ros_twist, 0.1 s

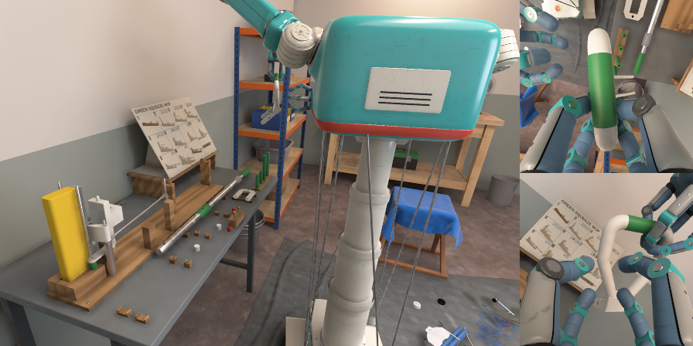R 310 277 426, 14 99 4, 99 -14 -9, 37, tips 0 -25 124, 25 0 123, 0 25 123, -26 0 123. L 361 343 479, 0 -3 -100, -68 73 -2, 0, tips 0 6 120, 5 0 119, 0 -5 120, -6 0 119. Base. Camera -920 295 584, 93 7 -37, 9 -99 4

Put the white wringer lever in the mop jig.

right_twist: {linear: {x: -0.008, y: 0.015, z: -0.003}, angular: {x: 0.04, y: 0.09, z: 0.00}}
right_gripper: {position: 0.037}
right_thumb: {thumb_x: 0.000, thumb_y: 0.000, thumb_z: 0.000}
right_index: {index_x: 0.000, index_y: 0.000, index_z: 0.000}
right_middle: {middle_x: 0.000, middle_y: 0.000, middle_z: 0.000}
right_ring: {ring_x: 0.000, ring_y: 0.000, ring_z: 0.000}
left_twist: {linear: {x: 0.012, y: -0.009, z: 0.001}, angular: {x: 0.00, y: 0.00, z: 0.00}}
left_gripper: {position: 0.000}
left_thumb: {thumb_x: 0.000, thumb_y: 0.000, thumb_z: 0.000}
left_index: {index_x: 0.000, index_y: 0.000, index_z: 0.000}
left_middle: {middle_x: 0.000, middle_y: 0.000, middle_z: 0.000}
left_ring: {ring_x: 0.000, ring_y: 0.000, ring_z: 0.000}
cmd_vel: {linear: {x: 0.000, y: 0.000}, angular: {z: 0.00}}
